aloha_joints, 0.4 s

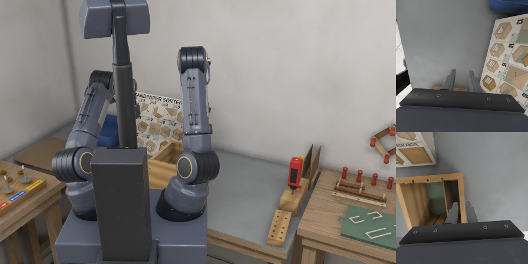R joints -41 34 -44 111 -1 36 26, 452 -198 190, 13 -6 -99, -40 -92 0, 19. L joints -21 63 -27 53 4 69 72, 634 122 176, -1 0 -100, 92 -40 -1, 30. Torso joints 581. Base. Camera -1112 -225 1019, 90 2 -43, 2 -100 0
[-0.365, 1.106, -0.468, 0.926, 0.073, 1.211, 1.260, 0.27, -0.708, 0.597, -0.766, 1.939, -0.022, 0.627, 0.462, 0.17, 0.581, 0.000, 0.000, 0.000]

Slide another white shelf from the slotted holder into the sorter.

[-0.366, 1.104, -0.469, 0.927, 0.073, 1.211, 1.260, 0.27, -0.407, 0.513, -0.770, 1.827, -0.013, 0.685, 0.151, 0.17, 0.581, 0.000, 0.000, 0.000]
